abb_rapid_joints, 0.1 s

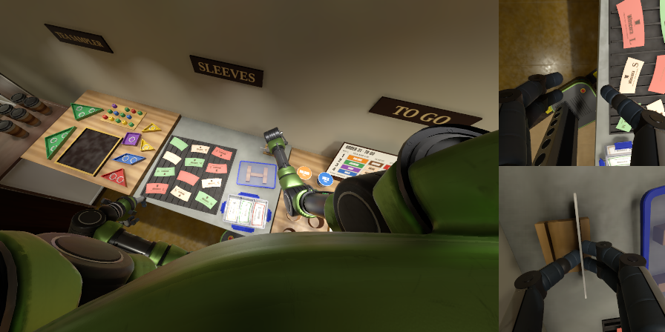R joints 2 10 74 -21 -52 -143, 567 -260 44, -5 3 -100, -86 50 6, 0, tips 0 -8 144, 12 7 146, -12 6 146. L joints 54 -16 128 41 -101 98, 314 420 217, 8 13 -99, 80 -61 -1, 45, tips 0 32 145, 12 -31 146, -12 -30 147. Torso joints 831. Base. Camera 91 -13 954, 40 -9 -91, -23 -97 0
T_ROB_R: MoveAbsJ [1.5,9.7,73.6,-21.1,-52.2,-142.8], vmax, fine, tool0;
T_ROB_R: g_MoveTo 0.0;
T_ROB_R: Set_thumb [0.0,-8.2,144.3];
T_ROB_R: Set_index [11.5,6.5,145.9];
T_ROB_R: Set_middle [-11.5,6.5,146.0];
T_ROB_L: MoveAbsJ [53.7,-15.8,128.3,40.5,-101.1,98.0], vmax, fine, tool0;
T_ROB_L: g_MoveTo 45.0;
T_ROB_L: Set_thumb [0.0,31.6,145.3];
T_ROB_L: Set_index [11.5,-30.7,146.5];
T_ROB_L: Set_middle [-11.5,-30.3,146.5];
Set_torso [831.2];
Set_base [0.0,0.0,0.0];

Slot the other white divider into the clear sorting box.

T_ROB_R: Set_thumb [0.0,0.2,140.2];
T_ROB_R: Set_index [11.5,-1.2,142.5];
T_ROB_R: Set_middle [-11.5,-1.3,142.5];
T_ROB_L: g_MoveTo 45.5;
T_ROB_L: Set_thumb [0.0,32.5,145.5];
T_ROB_L: Set_index [11.5,-30.7,146.6];
T_ROB_L: Set_middle [-11.5,-30.7,146.6];
Set_base [0.1,0.1,0.0];
